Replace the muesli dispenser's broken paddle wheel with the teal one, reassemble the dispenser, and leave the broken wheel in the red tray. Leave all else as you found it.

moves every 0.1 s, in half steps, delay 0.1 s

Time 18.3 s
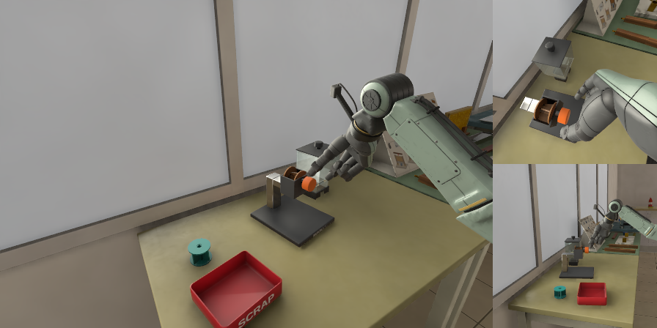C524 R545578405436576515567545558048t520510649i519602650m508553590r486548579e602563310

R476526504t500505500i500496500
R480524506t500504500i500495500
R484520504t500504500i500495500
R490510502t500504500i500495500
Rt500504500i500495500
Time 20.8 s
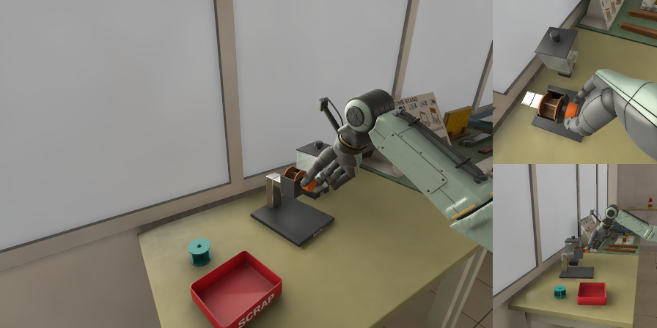C524 R539584406436576515567545558017t519530648i520580650m508553580r486549571e600563310

R506500494
R506500494m500501498r500501498
R506498494
R506498494m500501499r500501499
R506500494
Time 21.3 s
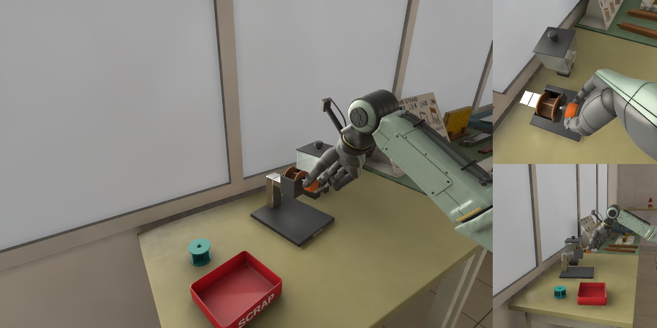C524 R541584404436576515567545558017t520530649i520579650m508553577r486551568e601563309

R506500494
R506500494
hold
R502498498
R502498498
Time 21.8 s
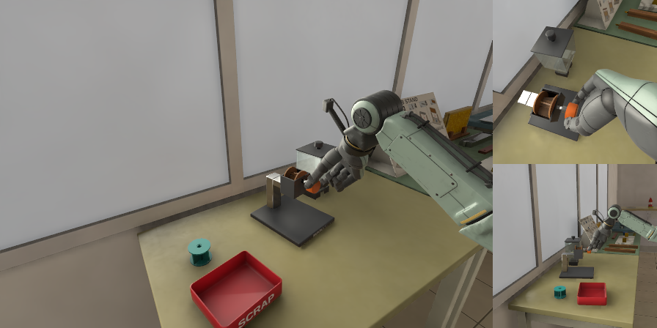C524 R542584403436576515567545558017t520530649i520579650m508554576r486551568e602564308

hold
hold
R502498496
R504498494
R506498492
R508498492
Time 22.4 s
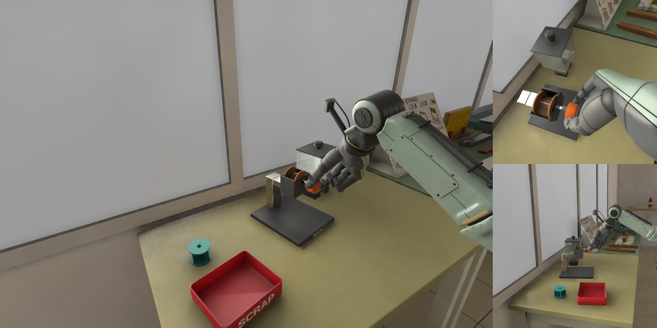C524 R542584403436576515567545558017t520530649i520579650m508554576r486551568e602564307

R506498492
R506500492
R506500492
R506498494
R508498494
